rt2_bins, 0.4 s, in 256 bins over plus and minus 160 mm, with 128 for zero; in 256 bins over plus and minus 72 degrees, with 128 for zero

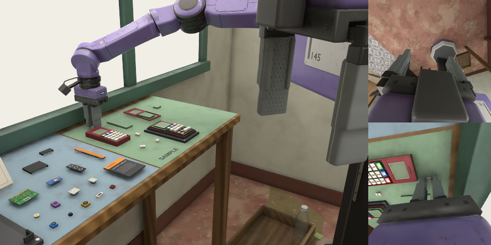R 617 -469 18, 0 0 -100, 69 -72 0, 18. L 463 361 325, 0 0 -100, 0 -100 0, 94. Base. Camera 640 590 432, -27 -89 -37, -96 29 1

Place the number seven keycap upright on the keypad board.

0 128 128 128 128 128 128 233 128 128 128 128 128 128 0 128 128 128
